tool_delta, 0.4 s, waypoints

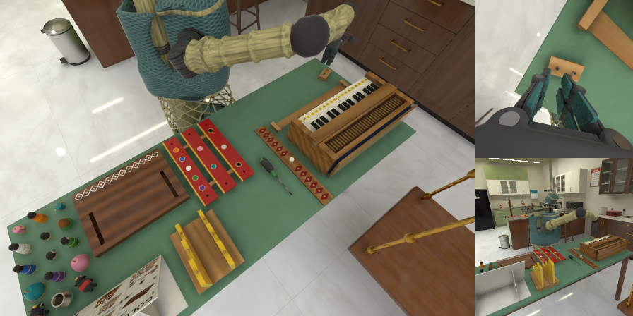R 467 806 1044, 0 100 0, -59 0 -81, 22. Base. Camera 890, -1 87 49, 100 1 0

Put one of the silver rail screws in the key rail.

R501502542500500500500 B500500500
